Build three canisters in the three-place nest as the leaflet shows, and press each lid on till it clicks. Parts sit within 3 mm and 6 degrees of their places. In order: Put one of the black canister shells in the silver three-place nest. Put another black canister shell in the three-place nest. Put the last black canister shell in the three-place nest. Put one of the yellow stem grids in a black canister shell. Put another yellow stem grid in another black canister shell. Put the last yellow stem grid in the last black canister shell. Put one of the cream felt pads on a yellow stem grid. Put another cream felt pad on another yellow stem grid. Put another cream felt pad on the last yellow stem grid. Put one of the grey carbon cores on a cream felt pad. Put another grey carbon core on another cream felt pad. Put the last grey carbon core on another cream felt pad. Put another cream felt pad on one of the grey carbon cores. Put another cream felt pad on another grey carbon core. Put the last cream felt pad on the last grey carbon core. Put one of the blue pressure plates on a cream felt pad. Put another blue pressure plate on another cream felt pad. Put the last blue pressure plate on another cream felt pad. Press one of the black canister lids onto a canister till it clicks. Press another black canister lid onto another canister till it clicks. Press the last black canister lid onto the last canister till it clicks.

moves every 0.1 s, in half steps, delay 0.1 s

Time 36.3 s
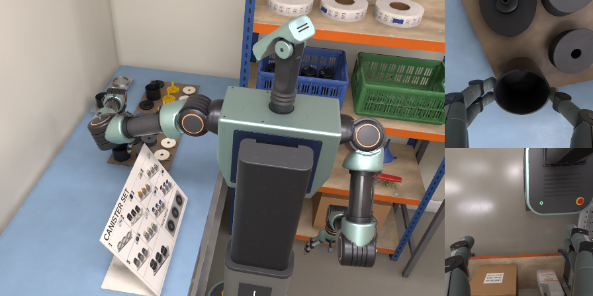C542 R615850489500600501401500517126t500425646i512574647m488574647e606750422 L403793577494599490588500453072t500549645i512460647m488459646e416715506

L463446502500518500500t500495500i500506500
L448436506500526500500
L436430509500532500500
L429428510499534499500
L429428510499536499500
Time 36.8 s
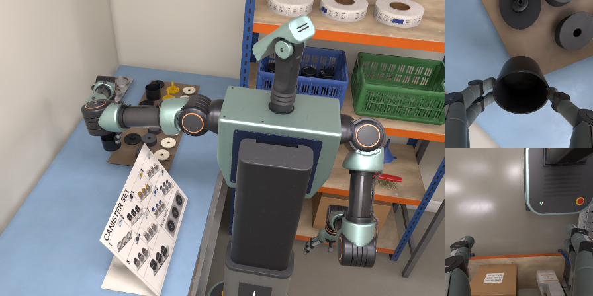C542 R615850489500600501401500517126t500425646i512574647m488574647e606750422 L394781578492599491580500440071t500548645i512460647m488460647e413702508

L430430512500536500500
L429430510500536503500
L435440507500532503500
L440444507500530503500
L446448508500528503500
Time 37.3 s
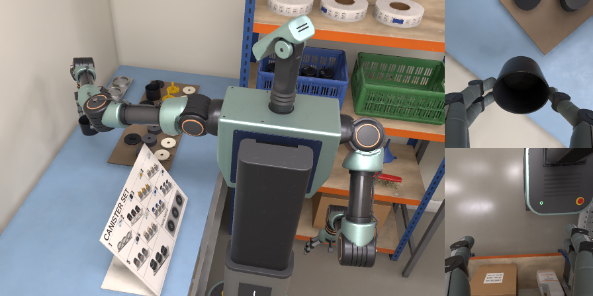C542 R615850489500600501401500517126t500425646i512574647m488574647e606750422 L375762581490599493557500418071t500548645i512461647m488460647e415703514

L450452506500526503500
L457458505499522501500
L466466505499518501500
L476474504500516503500
L487484501500508503500
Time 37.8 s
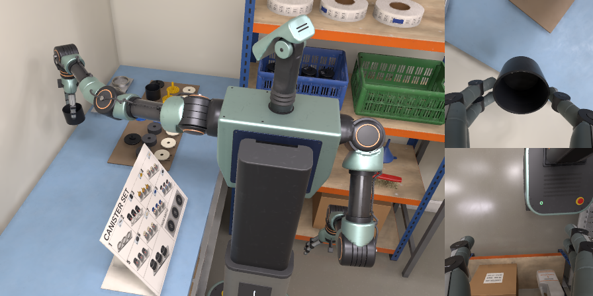C542 R615850489500600501401500517126t500425646i512574647m488574647e606750422 L361750583489599496536500407071t500548645i512461647m488460647e420702528

hold
hold
hold
B502499500
B509496500
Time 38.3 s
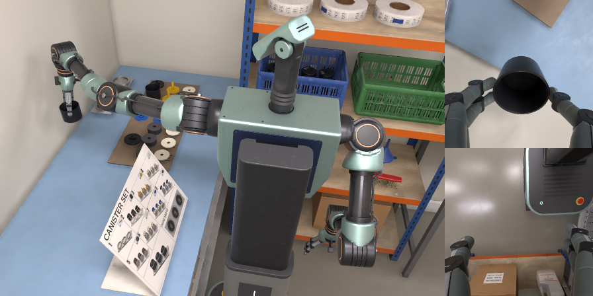C542 R615850489500600500401500517126t500425646i512574647m488574647e606750422 L358748584488599496532500405071t500548645i512461647m488460647e421700531

B521491500
B534485500
B545479500
B553476500
B556474501
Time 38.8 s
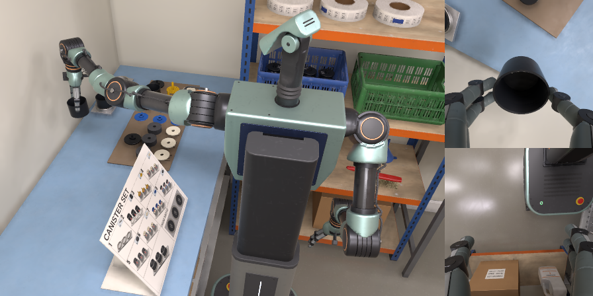C542 R623850500500600501401500517126t500425646i512574647m488574647e614750434 L365748595488599496532500405071t500548645i512461647m488460647e429700542

B555475501
B551477500
B542481500
B531486500
B519492500
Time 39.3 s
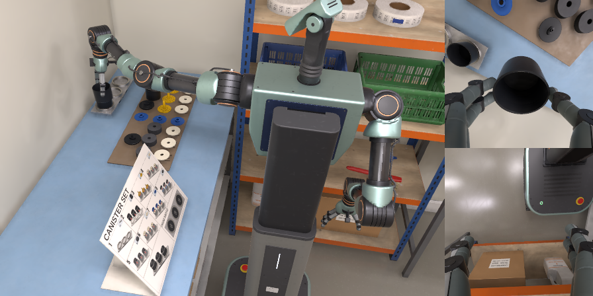C542 R640850526500600500401500517126t500425646i512574647m488574647e630750459 L383748621488599496532500405071t500548645i512461647m488460647e446700567

B508498500
B509503500
B519508500
B533512500
B544516500
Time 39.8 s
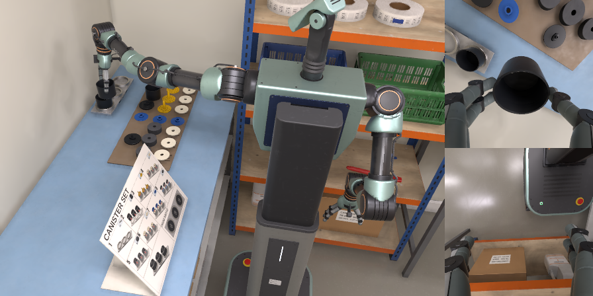C542 R642850532500600501401500517126t500425646i512574647m488574647e632750467 L385747626488599497532501405071t500548645i512461647m488460647e448700575

B553519500
B558520500
B560521500
B560522500
B558522500
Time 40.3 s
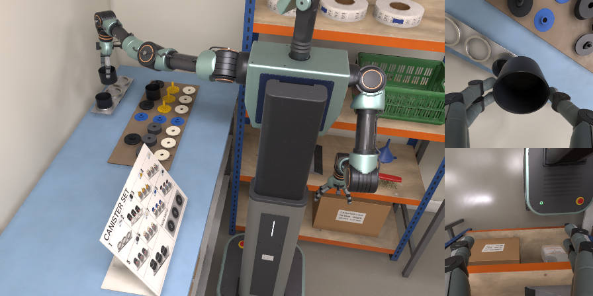C542 R637850564500600500401500517126t500425646i512574647m488574647e627750496 L380749658488599496532500405071t500548645i512461647m488460647e443700604

B553519500
B547517500
B538514500
B526510500
B514505500
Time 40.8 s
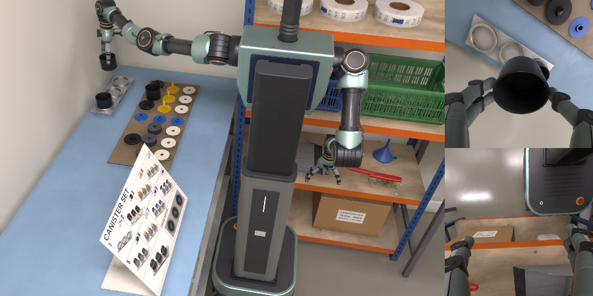C542 R632850592500600500401500517126t500425646i512574647m488574647e622750524 L374749687488599495532499405071t500548645i512461647m488460647e437700632

hold
hold
hold
hold
hold
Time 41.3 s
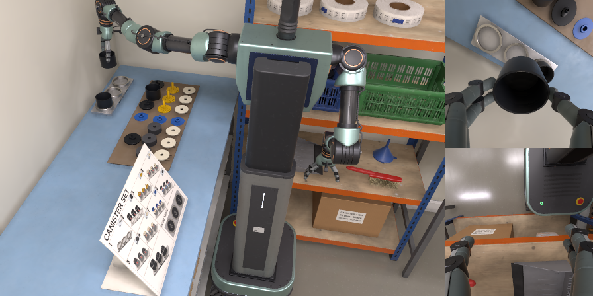C542 R631850594500600501401500517126t500425646i512574647m488574647e621750528 L374748688488599496532500405071t500548645i512461647m488460647e437700636

hold
hold
hold
hold
hold
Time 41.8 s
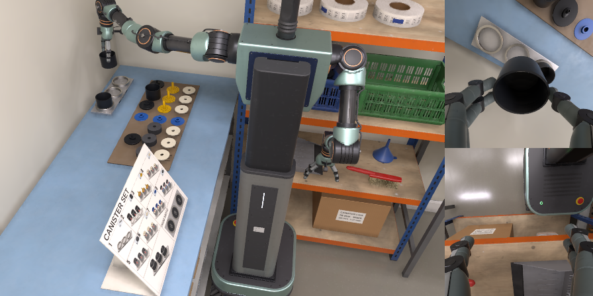C542 R631850595500600500401500517126t500425646i512574647m488574647e621750528 L374748690488599496532500405071t500548645i512461647m488460647e437700636

hold
hold
hold
hold
hold
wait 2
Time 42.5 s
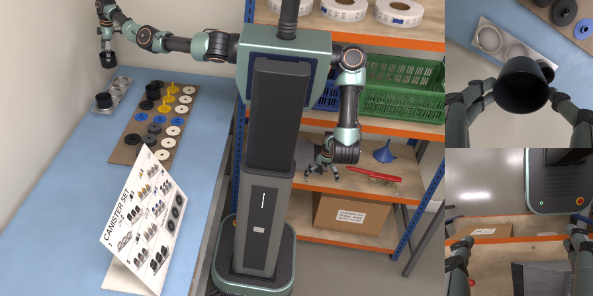C542 R631850595500600500401500517126t500425646i512574647m488574647e621750528 L374748689488599496532500405071t500548645i512461647m488460647e437700636

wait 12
R501502499 L503500497
R501512499e500512500 L503508497e500512500
R501524499e499526499 L503522497e500526500
R501538499e499538499 L503534497e501538501
R501548499e497544503 L501544499e500544500
R501552499e499548504 L501550499e500546500
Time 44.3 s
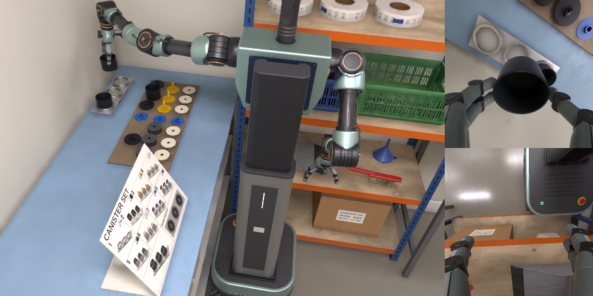C542 R631855595500600501401500517126t500425646i512574647m488574647e621755528 L374753689488599496532500405071t500548645i512461647m488460647e437705636

R500548500e497544503 L503546497e500546500
R501546499e499544501 L503542497e500544500
R501540499e500542500 L503538497e500542500
R501538499e499540499 L503536497e500540500
R500540497e499542499 L503536497e500542500
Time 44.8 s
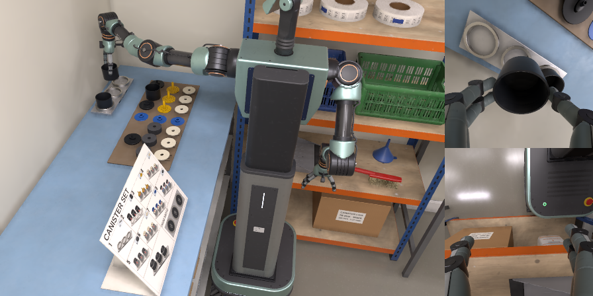C542 R631868595500600501401500517126t500425646i512574647m488574647e621767529 L374766690488599496532500405071t500548645i512461647m488460647e437717636

R500542497e499542499 L503538497e500542500
R501542499e500542500 L503538497e500542500
R501542499e500542500 L503540497e500542500
R501538499e500540497 L503534497e500540500
R501530499e500538494 L503526497e500538503
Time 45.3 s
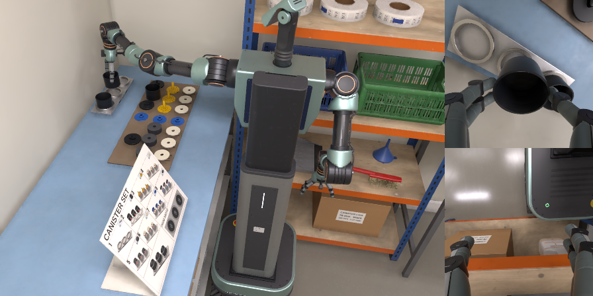C542 R631879595500600501401500517126t500425646i512574647m488574647e621778529 L374777689488599496532500405071t500548645i512461647m488460647e437728636

R501514499e500524494 L500512497e500522503
hold
hold
L503498497
hold
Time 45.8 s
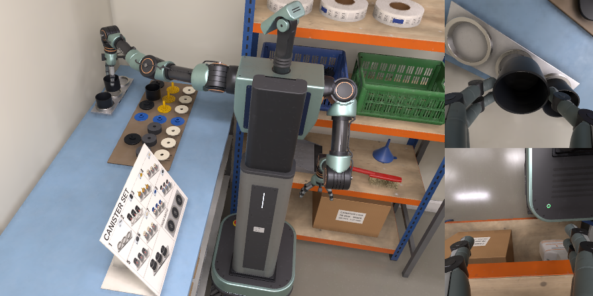C542 R631883595500600500401500517126t500425646i512574647m488574647e621783528 L374781689488599496532500405071t500548645i512461647m488460647e437733636

hold
L501502504498500510500
L501508513494500523500
L503516514494500523500
L501524510
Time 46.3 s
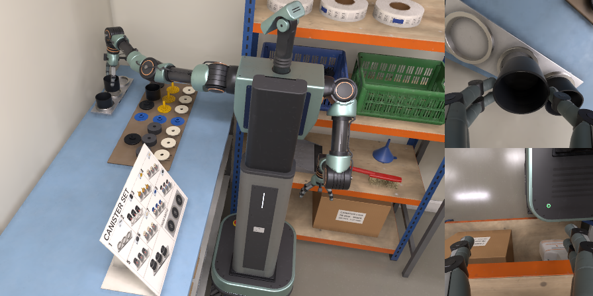C542 R631883595500600501401500517126t500425646i512574647m488574647e621783528 L373782691481598494532500405071t500548645i512461647m488460647e437736635

L501524504500500503500
L500518500
L504510499
L508502500
L510502499
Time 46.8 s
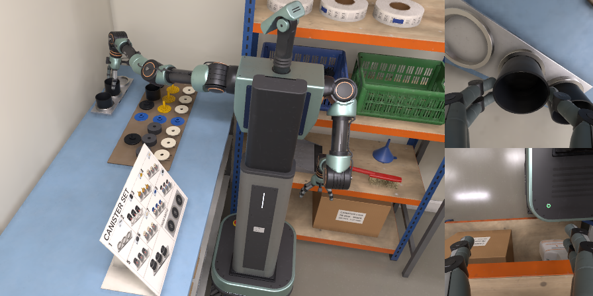C542 R631883595500600500401500517126t500425646i512574647m488574647e621783528 L373788693476597493532501405071t500548645i512461647m488460647e438739636

L504506499
L497510497501500496500
L490512496504500487500
L492510494504500487500t500498500i500502500m500501500
Lt500501500i500499500m500499500
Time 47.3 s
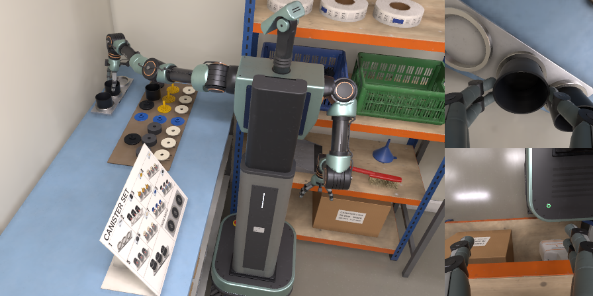C542 R631883595500600501401500517126t500425646i512574647m488574647e621783528 L373791692481598494532501405071t500548645i512461647m488460647e439738638

L503498497501500499500t500502500i500498500m500498500
Lt500503500i500497500m500497500
Lt500504500i500496500m500496500
Lt500505500i500490500m500490500
Lt500502500
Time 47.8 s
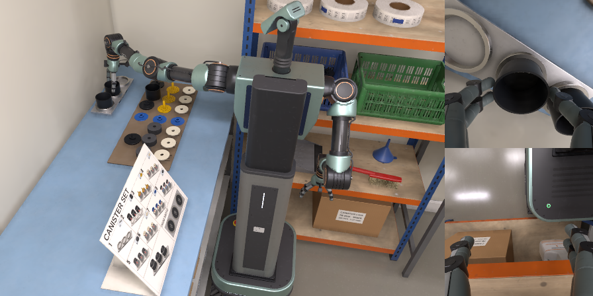C542 R631883595500600500401500517126t500425646i512574647m488574647e621783528 L373792692483598495532501405078t500552645i512457647m488457647e440737639

hold
Lt500499500
Lt500499500
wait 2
L501494499
L501482499
L503468497
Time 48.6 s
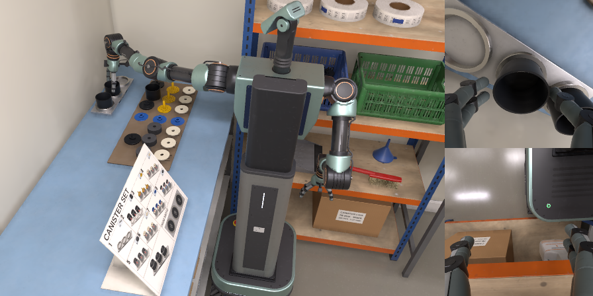C542 R631883595500600500401500517126t500425646i512574647m488574647e621783528 L373792692483598495532501405087t500552645i512449647m488449647e440736639

L517462495500500503500
R501500499 L535462494500498503500
L552472494499498504500
L564480494499498504500
L574488493497498503500
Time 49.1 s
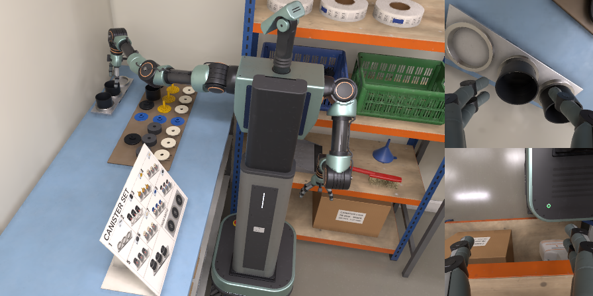C542 R631883595500600500401500517126t500425646i512574647m488574647e621783528 L377784692481598495533501405087t500552645i512449647m488449647e435738631

L586490492496496501500
L599494491494494500500
L608496491493494501500
L612498492491494503500
L602500493496494504500
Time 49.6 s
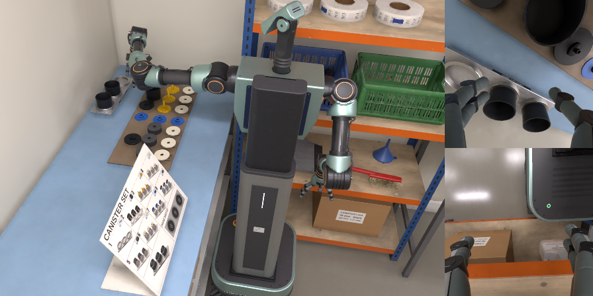C542 R631883595500600501401500517126t500425646i512574647m488574647e621783528 L402782690477597489536498407087t500552645i512449647m488449647e429732619

L593504493500496506500
L572506491501498507500
L554510492503500506500
L533508496
L513502499
